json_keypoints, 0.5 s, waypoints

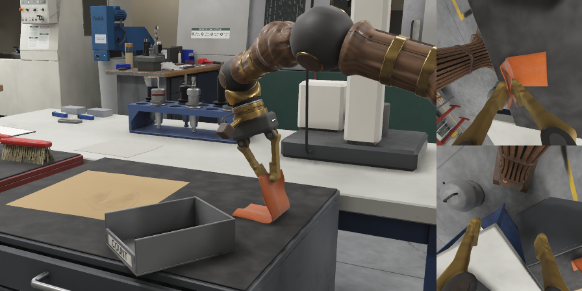R 365 15 1031, 0 0 -100, 0 100 0, 100. L 507 417 964, -25 -24 -94, 68 65 -35, 2. Camera -406 832 1250, 92 -31 -22, -32 -95 0
{"right": {"points": [364.7, 14.9, 1151.4, 364.6, -45.3, 1031.5, 364.6, 74.6, 1031.2]}, "left": {"points": [537.7, 445.5, 1076.4, 514.8, 424.1, 960.0, 499.6, 409.7, 967.8]}}

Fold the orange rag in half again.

{"right": {"points": [364.4, 15.0, 1151.4, 364.3, -45.3, 1031.5, 364.3, 74.7, 1031.3]}, "left": {"points": [563.3, 478.8, 1036.8, 553.9, 461.8, 917.9, 539.4, 448.7, 922.7]}}
